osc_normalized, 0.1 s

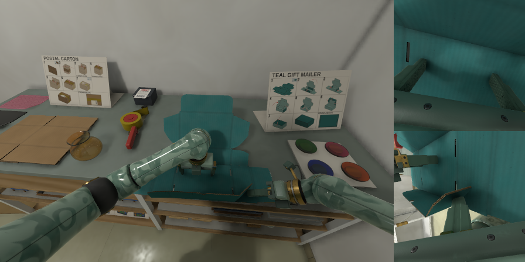R 385 -162 879, 18 76 -63, 24 -66 -72, 0. L 464 34 856, 13 0 -99, 3 -100 0, 110. Base. Head 5 43. Camera 143 7 1389, 73 6 -69, 9 -100 0

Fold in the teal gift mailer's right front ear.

[0.048, 0.070, 0.017, -0.006, 0.075, 0.002, 1.00, 0.000, 0.000, 0.000, 0.000, 0.000, 0.000, -1.00, 0.000, 0.000, 0.000, 0.000, 0.000]
